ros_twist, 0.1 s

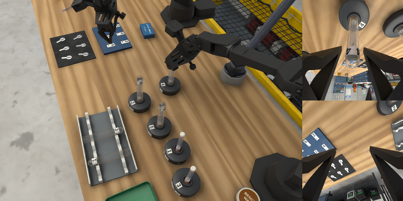R 485 -157 204, -3 1 -100, 39 92 0, 66. L 286 -20 140, 20 -45 -87, 91 42 0, 42. Camera 575 558 782, -20 -55 -81, -96 29 4

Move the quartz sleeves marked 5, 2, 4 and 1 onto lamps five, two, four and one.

right_twist: {linear: {x: 0.000, y: 0.000, z: 0.000}, angular: {x: 0.00, y: 0.00, z: 0.00}}
right_gripper: {position: 0.066}
left_twist: {linear: {x: 0.001, y: -0.002, z: 0.140}, angular: {x: -0.02, y: 0.00, z: 0.01}}
left_gripper: {position: 0.042}
